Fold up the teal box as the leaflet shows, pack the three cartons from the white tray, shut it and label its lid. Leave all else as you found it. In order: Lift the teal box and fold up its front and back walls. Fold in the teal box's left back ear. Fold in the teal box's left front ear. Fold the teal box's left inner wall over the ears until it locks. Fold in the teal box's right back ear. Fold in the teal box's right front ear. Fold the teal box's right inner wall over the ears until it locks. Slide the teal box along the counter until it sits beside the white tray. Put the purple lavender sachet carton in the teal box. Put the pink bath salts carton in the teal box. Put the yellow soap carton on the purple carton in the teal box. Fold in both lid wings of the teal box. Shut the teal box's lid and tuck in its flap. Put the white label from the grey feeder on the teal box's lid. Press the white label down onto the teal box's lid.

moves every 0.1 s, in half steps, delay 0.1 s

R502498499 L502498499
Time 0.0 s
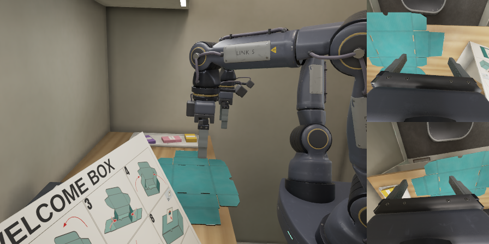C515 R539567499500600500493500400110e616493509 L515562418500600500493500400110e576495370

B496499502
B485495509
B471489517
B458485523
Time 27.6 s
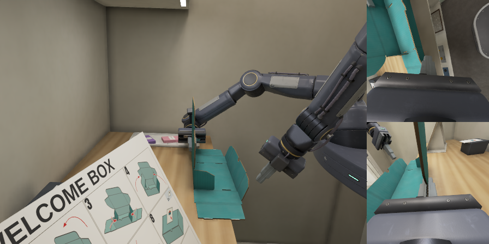C515 R511590489500519402400503500003e574532536 L557593432461585536578551465000e589480367

L478544504498512501500
L468524497496514501500
L459508487494514500500
L455496488492516500500
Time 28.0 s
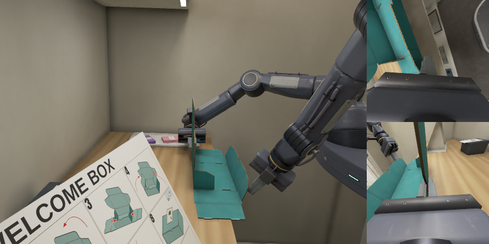C515 R511590489500519402400503500003e574532536 L551600432464585538574551456000e585483370

L452496493489516499500
L451496504489518497500
L453498516487522498500
L458500529486526494500
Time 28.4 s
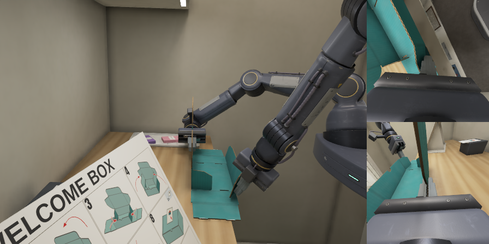C515 R511590489499519402400503502003e574532537 L540600432471589536568545442000e586479389

L469498538485528492500
L484498544485526492500
L498498549486526489500
L513498550490528486500
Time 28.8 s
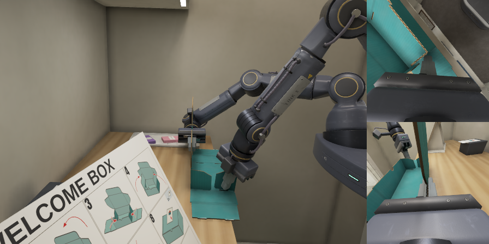C515 R511590490499519402400503501003e574532537 L535600440484594530557534425000e587481411

L525498549494526487500
L532498539497522490500
L531490526499516496500e510496520
L514464511503512503500e518478503
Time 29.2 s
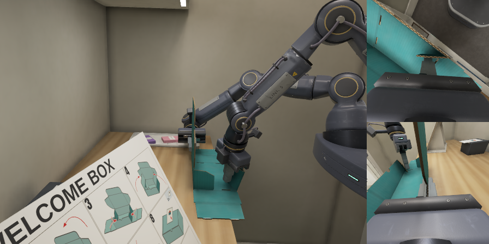C515 R511590489500519402400503500003e574532536 L540599450497596528544526414000e589482418

L499438498505508511500e526460482
L496428485506506519500
L502434479506504527500
L505446474505504532500
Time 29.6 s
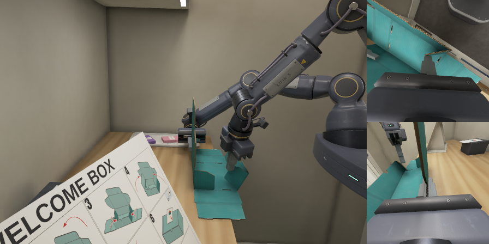C515 R511590489500519402400503500003e574532536 L540587449489594531536533413000e596471411

L510462470501502533500
L516480468497498534500
L520492467496496535500
L520496467494496535500
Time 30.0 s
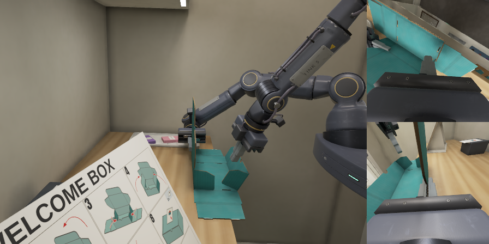C515 R511590489500519402400503500003e574532536 L542580443465588531526541413000e602463402

L520498467494498535500
L522500467496498535500
L522504467499496534500
L523512470505494530500
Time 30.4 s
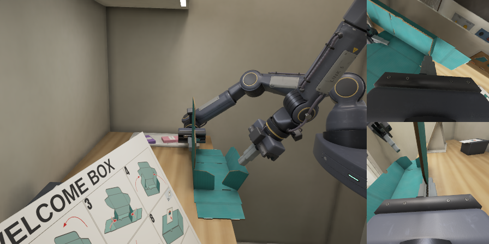C515 R511590489500519402400503500003e574532536 L546580436443578527517543411000e599464392

L523520472511496530500
L524526474517496528500
L526534474520496527500
L526538476522496525500
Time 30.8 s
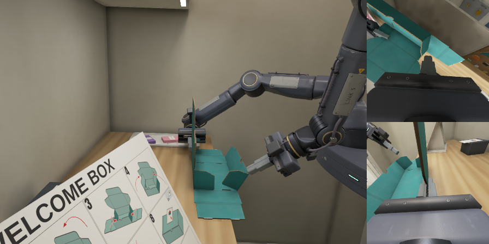C515 R511590489500519402400503500003e574532536 L551585431427561531509554416000e586479385

L525534480521498521500
L515520487514498513500
L507508494506498507500
hold
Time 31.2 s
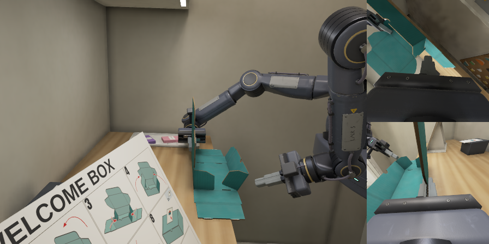C515 R511590489500519402400503500003e574532536 L555591427420547536504565424000e577494381

hold
L498536471507498504540
L494572445515496510540
L493584433518494511540
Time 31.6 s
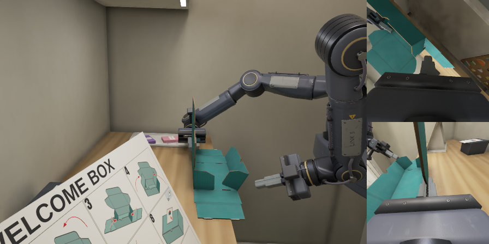C515 R511590489500519402400503501003e574532536 L555596423418544537503568426000e573506376

L494582435518494511540
L491578440520492511540e498608451
Re499504496 L485574442522492510540e506602457
L468558453524490510540e513582465
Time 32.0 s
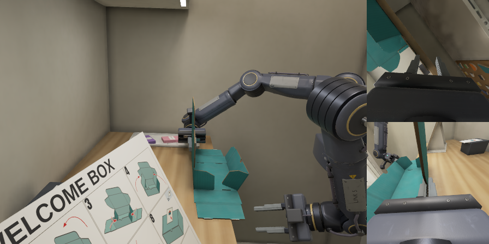C515 R511590489500519402400503500003e574532536 L552614410413531538500578437056e572531365

L449536467526488509528
L445506483525488507500
L453474495523488506500
L473440508521488506500
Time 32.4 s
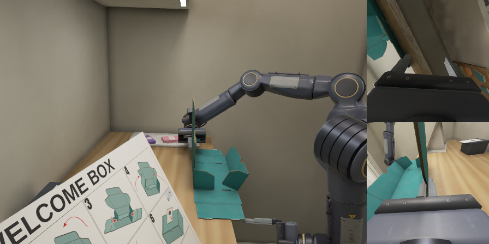C515 R511590489500519402400503500003e574532536 L542619404408518535499588453092e574537360

L492416521523486506500
L500410535524484505500
L501416548526484505500e495480512
L498428559526484505500
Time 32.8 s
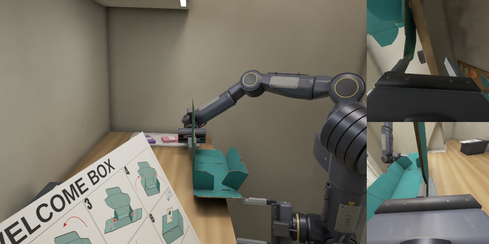C515 R511590489500519402400503501003e574532536 L539603410404509527500595469091e574531359

L493436569526484505500
L488448572524484503500
L484454575522486504500
L481460578521490502500
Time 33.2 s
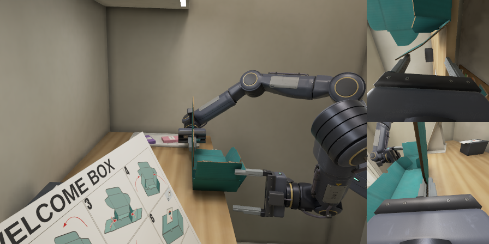C515 R511590489499518402400503501003e574532537 L537590425401502516500599488092e572534367

L480468573517492501500
L480480552496494501500
L481490528475496501497
L475496516465498502500
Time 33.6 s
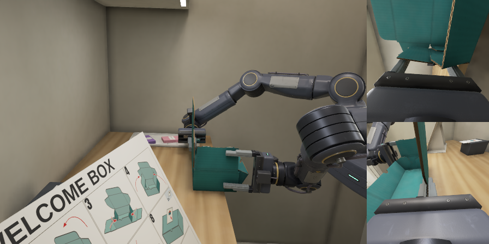C515 R511590489500519402400503501003e574532536 L532584438401501510500600491092e570534376

L468500513463498500494
L464502513463498500500
L466504512463500500496
L479506512462502499500
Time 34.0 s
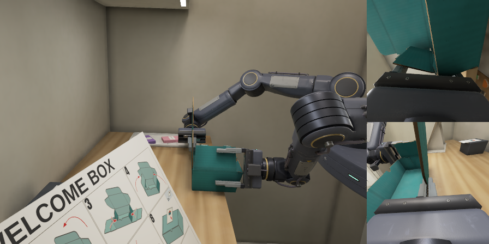C515 R511590490499519402400503502003e574532537 L525585441400502508499593464082e569529383

L495508510462504499493
L500510508462504499500
L503512510462504497495
L502512508463506494500
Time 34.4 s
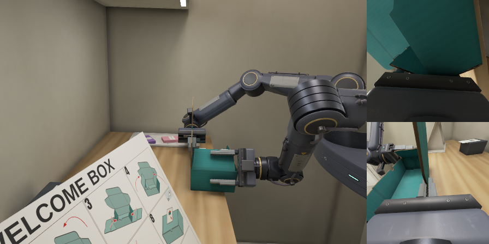C515 R511590490499519402400503502003e574532537 L523587444401506509499580439072e568524389

L502514506466510491492
L503514503467512487500
L505514503468512484491
L504514501470514482500
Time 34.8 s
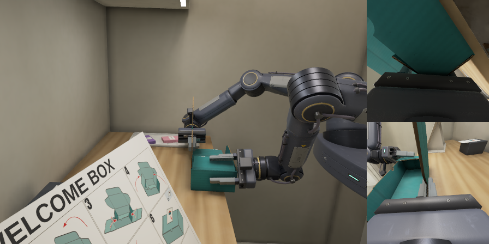C515 R511590490499519402400502502003e574532537 L524589445402516513500561421057e569517391

L504514501473514479490
L505514496472514477500
L506514498474514476490
L507514494472510477500
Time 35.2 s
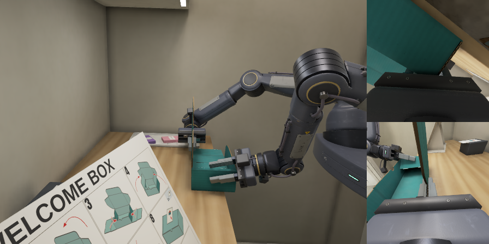C515 R511590490499519402400502501003e574532537 L524592444407533517499543410041e571507390

L507512496471508479496
L507512494472508477500
L507512496476506474500
L507510496481504470500
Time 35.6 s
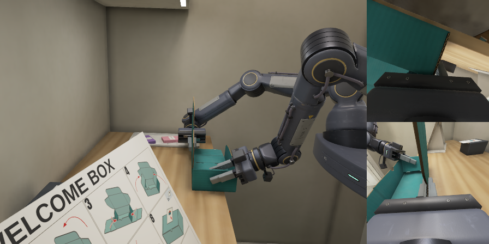C515 R511590490500519402400502501003e574532537 L525595444415551514499523403034e575498394

L506508498484506467500
L496510499482504466500
L484514501480502468500
L471514502481502472500
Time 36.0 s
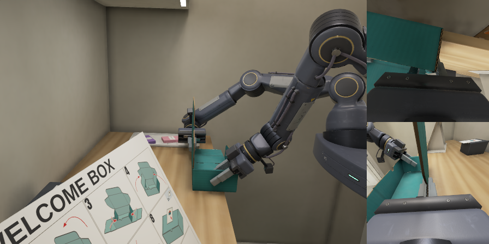C515 R511590489500519402400503501003e574532536 L524597444431572507499510400034e579490399

L464512498483502478474
L476504490490502488500
L492498479496500495500
L500498479
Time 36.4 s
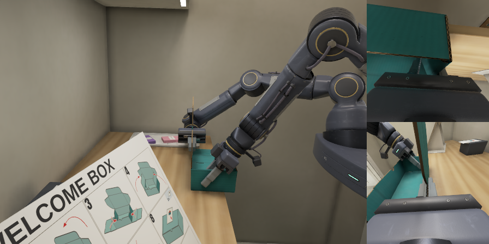C515 R511590489499519402400503501003e574532537 L518599444441581502498500400034e580489403

L502498487
L502498491
L501496496
L502496499498500501496
